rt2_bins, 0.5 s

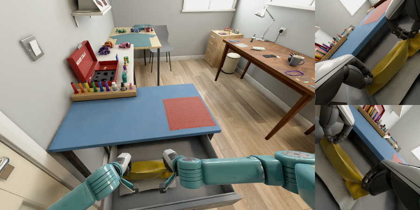R 380 -95 801, 0 -1 -100, 98 17 0, 0, tips 17 41 122, 22 56 124, 4 54 124. L 389 84 800, 0 0 -100, -98 18 0, 0, tips 15 -43 123, 22 -55 125, 4 -54 124. Base. Head -8 42. Camera 143 -12 1391, 73 -10 -67, -14 -99 0

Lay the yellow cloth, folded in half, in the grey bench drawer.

0 118 128 112 128 128 128 255 128 128 128 128 128 128 128 128 128 118 128 111 128 128 128 255 128 128 128 128 128 128 128 128 128 128 128 128 128 128
